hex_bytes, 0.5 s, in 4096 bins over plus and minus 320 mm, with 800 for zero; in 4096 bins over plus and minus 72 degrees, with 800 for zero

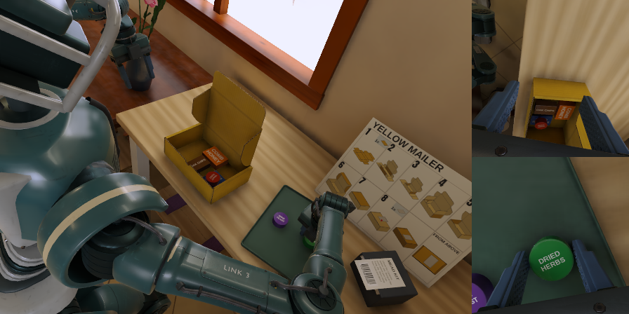R 365 753 433, 15 98 13, 67 0 -74, 50. L -195 559 814, 29 95 -9, 73 -17 66, 70. Base. Camera 773, 13 71 69, 98 -18 0

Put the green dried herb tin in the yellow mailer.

82E7E4704800800800B5F8008008008008008005D1800800800
